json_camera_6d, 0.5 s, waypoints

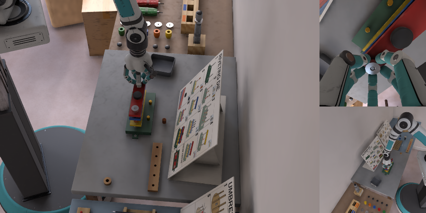R -79 -106 1630, 0 62 79, -95 -24 19, 26, tips 0 -20 147, 20 -6 147, 13 18 147, -13 17 147, -20 -7 147. Base. Camera 1346, 0 -62 -79
{"arm": {"position": [-0.079, -0.106, 1.630], "rotation": [-0.308, 0.748, -0.587, -0.951, -0.242, 0.191], "gripper": 0.026, "thumb": [0.000, -0.020, 0.147], "index": [0.020, -0.006, 0.147], "middle": [0.013, 0.018, 0.147], "ring": [-0.013, 0.017, 0.147], "little": [-0.020, -0.007, 0.147]}, "base": [0.000, 0.000, 0.000]}

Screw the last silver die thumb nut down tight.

{"arm": {"position": [-0.080, -0.105, 1.630], "rotation": [-0.821, 0.449, -0.352, -0.570, -0.646, 0.507], "gripper": 0.007, "thumb": [0.000, -0.006, 0.140], "index": [0.003, -0.001, 0.138], "middle": [0.002, 0.004, 0.138], "ring": [-0.003, 0.003, 0.138], "little": [-0.003, -0.001, 0.138]}, "base": [0.000, 0.000, 0.000]}
